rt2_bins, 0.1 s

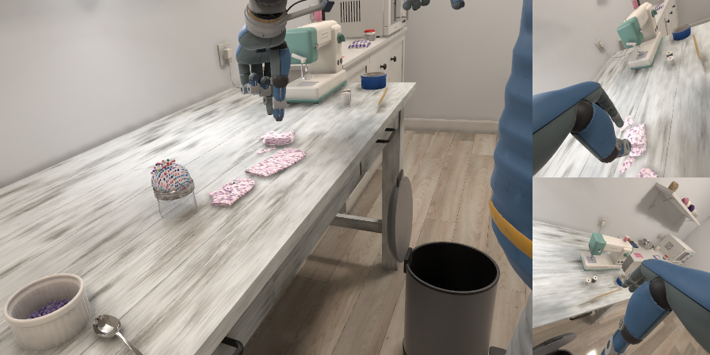R 793 -225 1051, 0 0 -100, 100 0 0, 154, tips 26 -17 196, 37 167 198, 7 168 200, -22 168 194. L 784 225 852, -1 0 -100, -100 0 1, 19, tips 26 -43 198, 28 -107 200, 11 -70 120, -18 -65 106. Camera -201 527 1113, 89 -24 -40, -30 -95 -10

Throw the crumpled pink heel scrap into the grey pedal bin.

0 128 128 128 128 128 128 0 128 128 128 128 128 128 128 128 128 128 128 128 129 127 117 128 128 128 222 128 128 128 128 128 128 128 128 128 128 128 128
